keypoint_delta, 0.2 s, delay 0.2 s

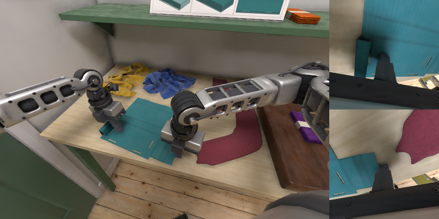R 49 418 218, 0 100 0, 91 0 -42, 0. L -171 415 318, 23 97 -10, 88 -25 -40, 0. Base. Head -18 45. Camera 430, 0 70 71, 100 0 0

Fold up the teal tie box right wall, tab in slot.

R497497502499501500499501500 L500507500500500500500500500 B500500500 E500500
